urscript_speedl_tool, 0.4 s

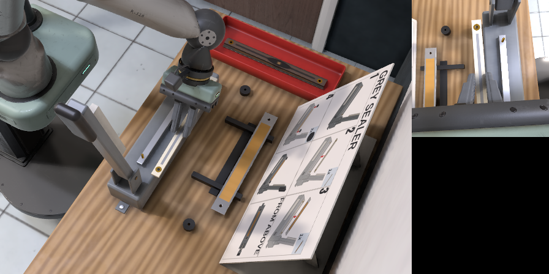R -48 990 575, -22 87 -45, -90 0 44, 17. Camera 1097, 0 87 49, 100 0 0

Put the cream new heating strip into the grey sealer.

speedl(in_tool([-0.040, 0.106, -0.028, -0.03, 0.00, 0.04]), a=5)
rq_move(255)
